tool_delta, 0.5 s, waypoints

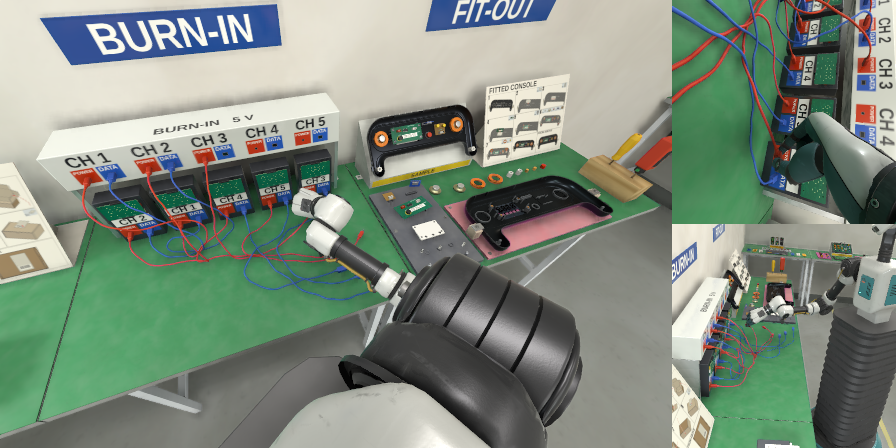R -65 607 579, 18 69 70, -97 0 25, 1, tips 16 35 124, 16 56 126, 6 46 63, -10 43 56, -22 41 51. Base. Head -49 49. Camera 688, 1 76 65, 100 -2 0

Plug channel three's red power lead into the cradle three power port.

R481511542463501464499t501516495i503482493m500499501r500500500l501499501 B500500500
